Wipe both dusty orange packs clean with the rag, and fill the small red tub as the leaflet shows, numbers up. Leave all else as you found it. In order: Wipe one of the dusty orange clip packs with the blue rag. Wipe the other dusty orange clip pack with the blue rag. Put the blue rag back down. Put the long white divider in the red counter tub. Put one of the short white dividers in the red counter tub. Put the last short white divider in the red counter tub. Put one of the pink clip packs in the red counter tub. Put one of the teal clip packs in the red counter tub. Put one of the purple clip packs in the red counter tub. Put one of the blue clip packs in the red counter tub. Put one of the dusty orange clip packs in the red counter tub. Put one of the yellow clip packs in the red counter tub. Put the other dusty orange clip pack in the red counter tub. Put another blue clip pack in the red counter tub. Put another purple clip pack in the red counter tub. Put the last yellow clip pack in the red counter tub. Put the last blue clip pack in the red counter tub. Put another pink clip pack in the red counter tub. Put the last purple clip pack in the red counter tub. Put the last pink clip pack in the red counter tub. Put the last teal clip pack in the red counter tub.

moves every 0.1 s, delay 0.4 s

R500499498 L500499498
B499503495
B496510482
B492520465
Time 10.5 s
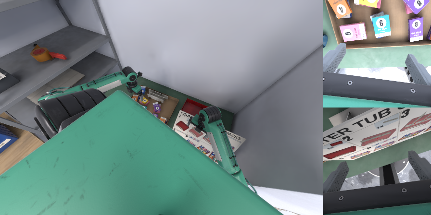C558 R555664307500600500577500436110e583644225 L452667378500600499576499435110e380603319

B488529450
B486536439
B485539434
L500499500 B485538434
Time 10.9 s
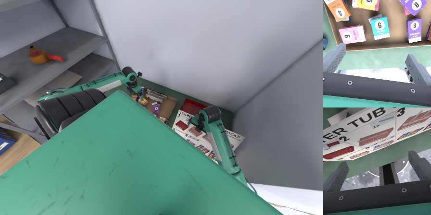C558 R555664308500600500577500436110e582644227 L451667378500600499576499435110e378603317

R502500500 B487534440
B489528450
B492519467
B496509484
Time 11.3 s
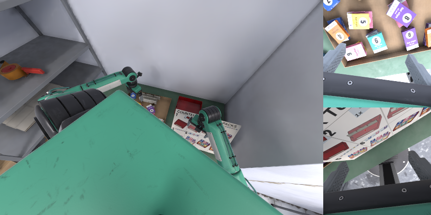C558 R555663308500600500577500436110e585644227 L452667378500600499576499436110e380603316

hold
hold
hold
hold
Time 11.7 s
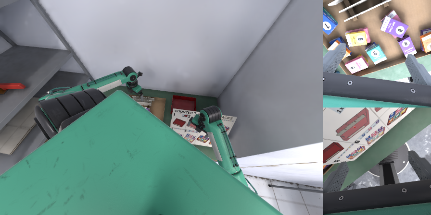C558 R556664307500600500577500436110e584643225 L453667377500600499576499436110e381603318

hold
R499501499 L499501499
R501507498e500508501 L501506498e501508501
R501516498e500517501 L501514498e501517501
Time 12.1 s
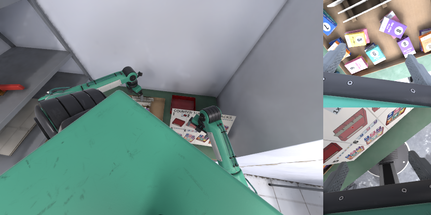C558 R555664308500600500577500436110e582644225 L452667378500600499576499435110e379603319

R501523498e500522501 L501522498e501523501
R500525499e500522500 L500525499e501524500
R500525499e500522500 L500525499e502524500
R500520498e500521501 L500519499e501521501
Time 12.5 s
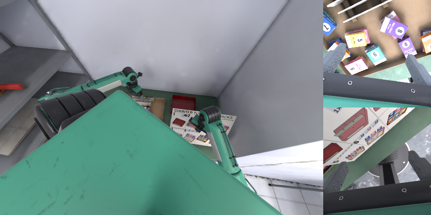C558 R555664308500600500577500436110e583642225 L452667378500600499576499435110e380602319

R500512498e500519503 L500512498e499517502
Le500510501
hold
hold
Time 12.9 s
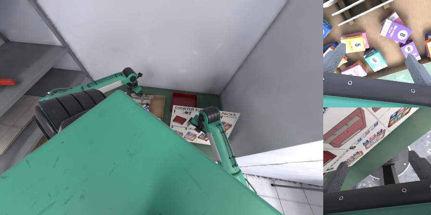C558 R555665308500600500577500436110e583643225 L452669378500600499576499435110e380603319

hold
hold
L490500496500493500480
L478501491500485500500
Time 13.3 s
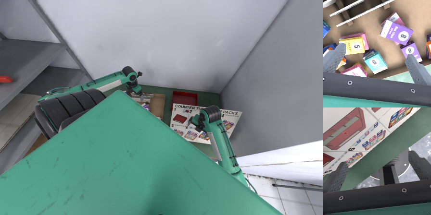C558 R555663308500600500577500436110e583644225 L452667378500600499576499435110e380603319

L463503486501475500500
L450504482501467500500
L443505480501462500500
L441506480500460501500
L440506480500460501500
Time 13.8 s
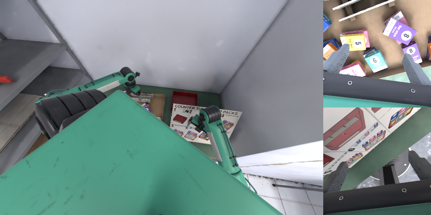C558 R555664307500600500577500436110e582643225 L448668376500600499583499444090e378603314

L439506480501460501500
L439506479501459501500
L440506479500459501500e506507458
L442505480500461501500e507506465
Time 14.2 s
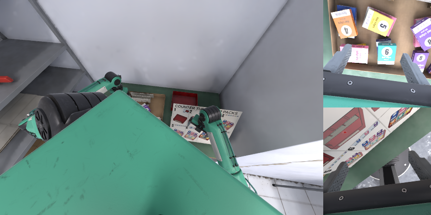C558 R555663308500600500577500436110e583644226 L426670369501600500600499493090e373607292

L445505481501464501500e508507471
L456505484501470501500
L470503489500479500500
L485501494500490500500
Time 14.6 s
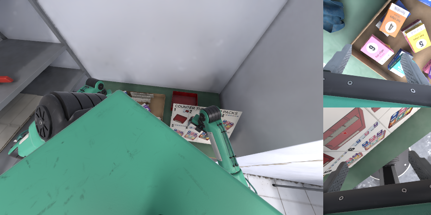C558 R555663308500600500577500436110e583643226 L400673360501600500587499550090e374611271

hold
hold
hold
hold
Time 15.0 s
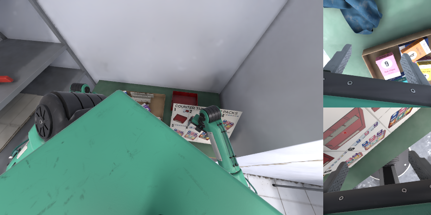C558 R556663308500600500577500436110e583643226 L382675354501600500558500582090e377614261

hold
L501498499
hold
L501498498
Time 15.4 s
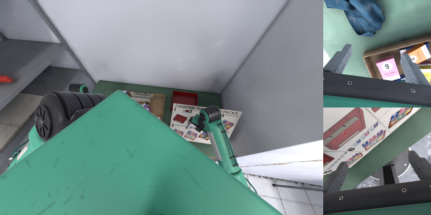C558 R555663308500600500577500436110e583643226 L380676354500600500556500583090e377614260

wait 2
L494505497500494500488
L486513495500488500500
L475523493501481500500
L468530491501477500500
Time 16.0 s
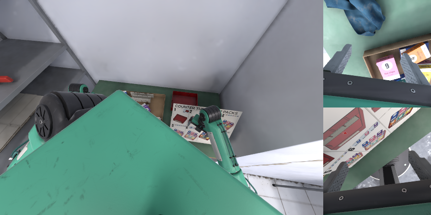C558 R555663308500600500577500436110e583643226 L381675354500600500556500583090e377614260

L469535490500477500500
L476535493500482501500
L485535496501489501500
L493533497501495500500
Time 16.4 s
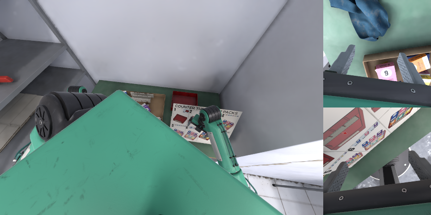C558 R555663308500600500577500436110e583643226 L375681352500600500542500591078e380617259

L497529498
L499522499500499501460
L500512499500500501460
L500503498500500500460
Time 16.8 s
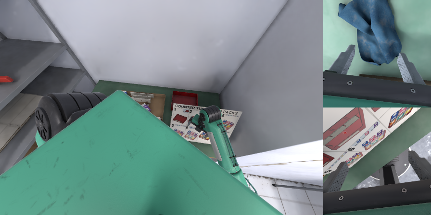C558 R556663308500600500577500436110e583643226 L365696350500600500517500599078e385623260

L500498499501500500460
L500498499501500500463
hold
hold
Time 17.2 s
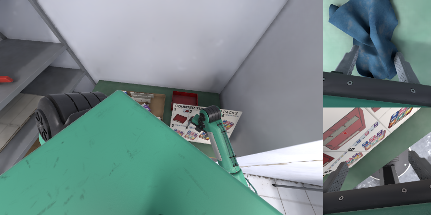C558 R555663308500600500577500436110e583643226 L364706349500600500515500599055e388626262

hold
hold
hold
L501490499
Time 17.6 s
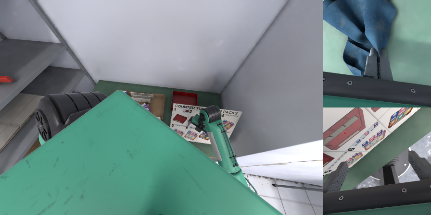C558 R555663308500600500577500436110e583643226 L364706349500600500515500599003e388626262

L501478499
L503463498e489488493
L508451498500498500500e488486491
L519447500500496500500
L530451501500494500500
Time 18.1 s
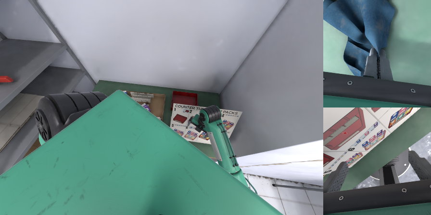C558 R555663308500600500577500436110e583643226 L365705349500600500515500599003e388626262

L542462501500491500500
L552474502500489499500
L558486502500488499500
L559493503500487499500
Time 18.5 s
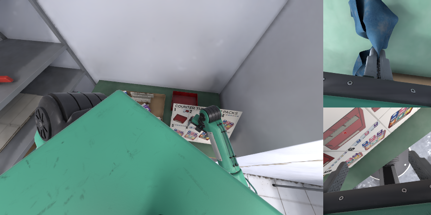C558 R556663308500600500577500436110e583643226 L368687350500600501512499599003e384621258

L559498503500487499500e522521510
L554499503500489499500
L542499502500491500500
L528499501500494500500
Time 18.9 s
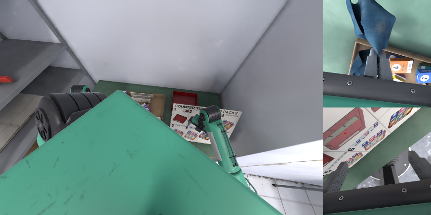C558 R555663308500600500577500436110e583643226 L388675351500600501498499600003e389625257

L514500499
L505500499500499499500
hold
hold
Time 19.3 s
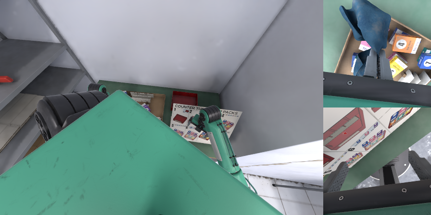C558 R555663308500600500577500436110e583643226 L410674353500600500482500598003e398634261

hold
L499507507
L498517516
L496530529
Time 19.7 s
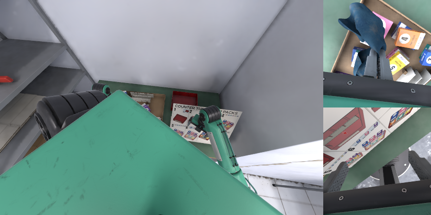C558 R555663308500600500577500436110e583643226 L414674353500600500479500598003e400635262

L495539536
L496538532
L498532521e506503518
L499526509e504502508
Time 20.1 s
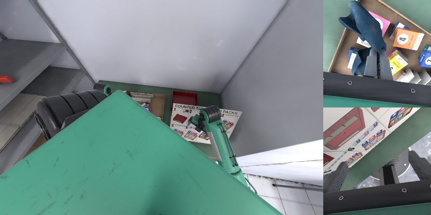C558 R555663308500600500577500436110e583643226 L413678357500600499479501598003e400636265

L499520502
L500512499
hold
hold
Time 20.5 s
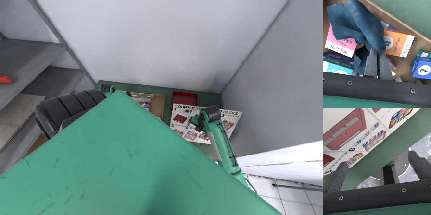C558 R555663308500600500577500436110e583643225 L412694369500600499479501598003e403639276

hold
hold
L498504506
L496504515
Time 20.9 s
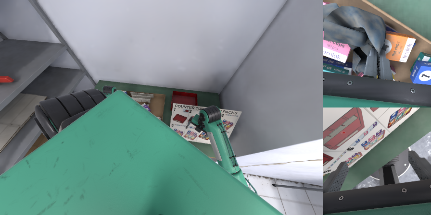C558 R555664308500600500577500436110e582644226 L412698371500600500479500598003e404639278

L495503523
L493503525
L491502515
L489502500
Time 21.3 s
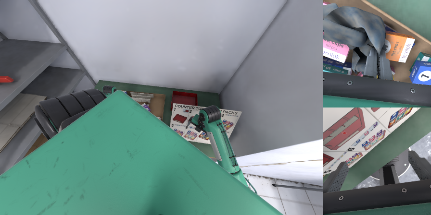C558 R555664308500600500577500436110e582644226 L411698372500600500479500598003e404639279

L493502484
L499502473
L499502471
L494502477
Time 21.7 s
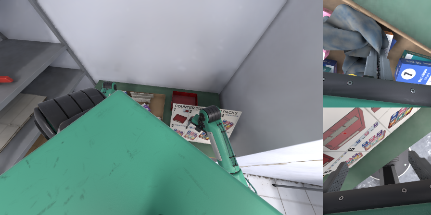C558 R555664308500600500577500436110e582643226 L409698380500600499479501598003e404639287

L492502497
L491502515e496497517
L492502524e497497524
L494502520e499498520
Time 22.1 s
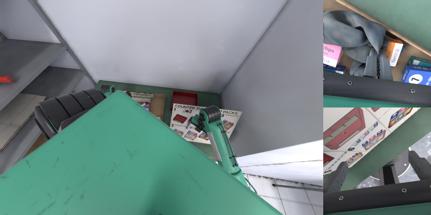C558 R555663308500600500577500436110e583644226 L407698373500600500479500598003e403639279

L499502502e501500501
L503502482e500501483
L505502472
L504502473
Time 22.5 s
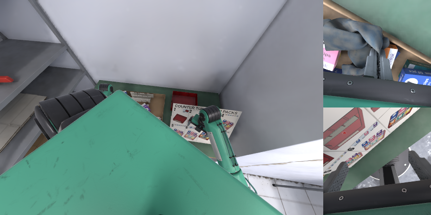C558 R555663308500600500577500436110e582643226 L404698377500600500479501598003e401637284

L502502484
L501502493
hold
L500502497500500500500
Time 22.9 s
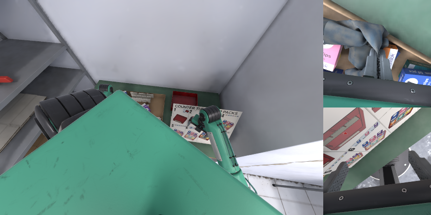C558 R555663308500600500577500436110e583643226 L405698373500600500479500598003e401637279

hold
hold
L501492497
L501480497
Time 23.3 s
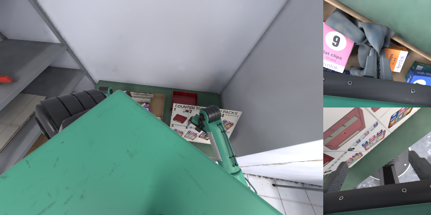C558 R555663308500600500577500436110e583643226 L405698370500600500479500598003e401638276

L504462496500503500500
L510450493500508500500
L523452487500519500500e482487498
L534462481499529500500
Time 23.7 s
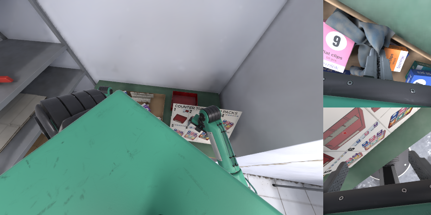C558 R555663308500600500577500436110e583643226 L405697370500600500479500598003e401638276

L541479478499535500500
L544492477499538500500
L545498476499539500500
L545499476499538500500
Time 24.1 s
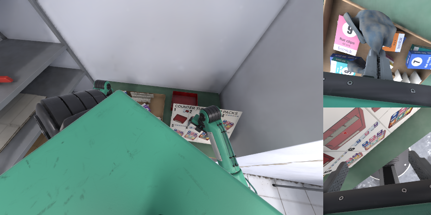C558 R555663308500600500577500436110e583643226 L410680367500600501493499600003e397634274

L545500476499539499500e485486510
L545500475499539499500
L545500476499539499500
L544500476499538500500
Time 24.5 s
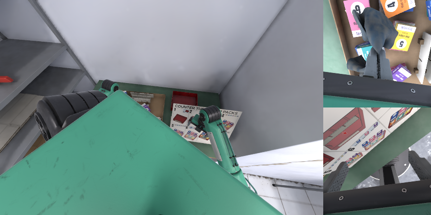C558 R555663308500600500577500436110e583643226 L427674358499600500544500590003e390629273

L544499476500537500500
L540499478500535499500
L532499482500528499500
L521499488499519500500
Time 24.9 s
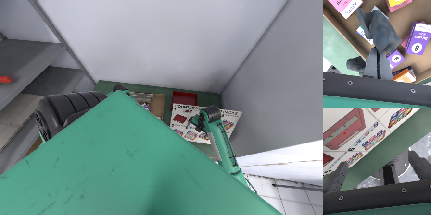C558 R555663308500600500577500436110e583643226 L446674349500600500585500553003e385624278

L511499493499510500500
hold
hold
hold
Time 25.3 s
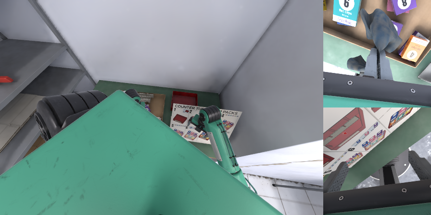C558 R555663308500600500577500436110e583643226 L461674341500600501600500507003e383622288

hold
hold
L507505497
L516511495
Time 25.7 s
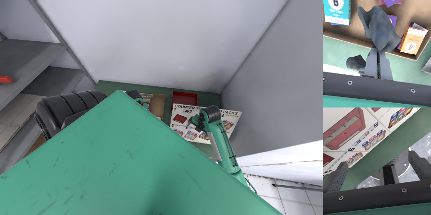C558 R555663308500600500577500436110e583643226 L464674339500600500600500498003e384622291

L526519492
L534526490
L538530489
L537530489
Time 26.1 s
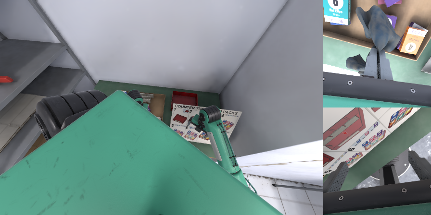C558 R555663308500600500577500436110e583643226 L465675339500600500600500499003e385623291

L527526491
L516523494
L506520497
L502517498
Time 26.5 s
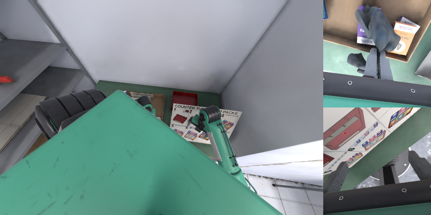C558 R555663308500600500577500436110e583643226 L476684336499600500600501498003e396632292

L500509499
hold
hold
hold
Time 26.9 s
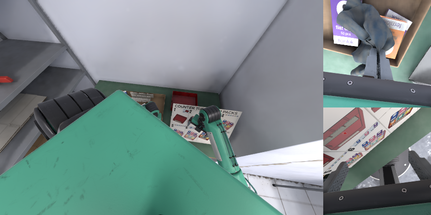C558 R555663308500600500577500436110e582643226 L486696333499600500600501498003e403638290

hold
L500504508
L501503517
L501503525
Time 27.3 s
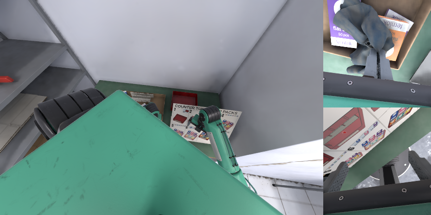C558 R555664308500600500577500436110e582644226 L486698334500600500600500498003e403638290

L501503526
L505503516
L508503503
L507503486
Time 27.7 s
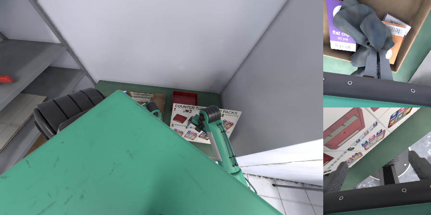C558 R555663308500600500577500436110e582644226 L487698337500600500600500498003e405638293

L504503475
L505503473
L507503479
L508503497
